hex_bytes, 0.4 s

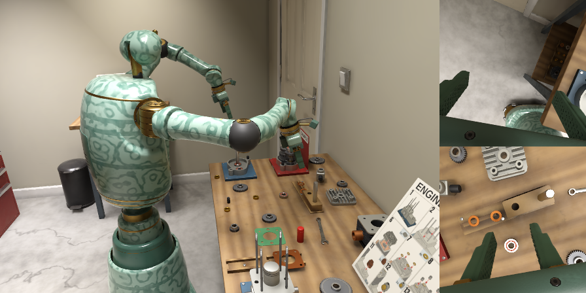R 261 532 1147, 28 96 -1, -4 0 -100, 45. L 8 492 1694, 26 96 6, 23 -1 -97, 110. Base. Camera 691, -2 37 93, 100 6 0

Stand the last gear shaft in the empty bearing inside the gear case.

A07AC38F479A80197E979800800800800800800000800800800
